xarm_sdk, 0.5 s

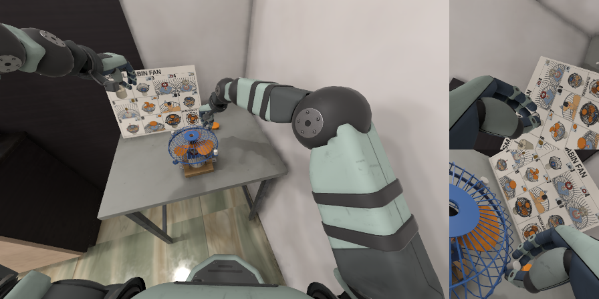R 611 82 151, -1 1 -100, 71 70 -1, 15, tips 14 24 105, 20 52 105, 5 53 105, -9 35 48. L 577 300 334, 41 9 -91, -90 22 -39, 5, tips 13 -31 105, 20 -49 106, 5 -48 106, -8 -34 55. Base. Camera 133 4 542, 66 1 -75, 2 -100 0
right.set_servo_cartesian([610.8, 82.2, 150.7, -179.7, -0.8, 134.5])
right.set_gripper_position(160)
right.move_thumb(13.6, 24.4, 104.7)
right.move_index(20.1, 51.6, 105.3)
right.move_middle(5.0, 52.7, 105.4)
right.move_ring(-8.6, 35.2, 47.9)
left.set_servo_cartesian([576.7, 300.2, 333.5, -156.8, 9.6, -99.5])
left.set_gripper_position(57)
left.move_thumb(12.9, -30.5, 104.6)
left.move_index(20.0, -48.5, 105.6)
left.move_middle(5.2, -48.5, 105.5)
left.move_ring(-8.3, -34.1, 55.1)
base.move(0.0, 0.0, 0.0)

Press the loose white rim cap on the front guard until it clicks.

right.set_servo_cartesian([610.4, 81.4, 162.1, -179.6, -0.8, 134.4])
right.set_gripper_position(0)
right.move_thumb(12.9, 34.7, 104.7)
right.move_index(20.2, 42.3, 105.5)
right.move_middle(5.0, 41.9, 105.6)
right.move_ring(-8.7, 33.8, 56.0)
left.set_servo_cartesian([576.5, 300.2, 333.6, -156.8, 9.6, -99.5])
left.set_gripper_position(59)
left.move_thumb(12.9, -30.6, 104.6)
left.move_index(19.4, -48.3, 105.3)
left.move_middle(5.1, -48.4, 105.4)
left.move_ring(-8.3, -34.2, 54.6)
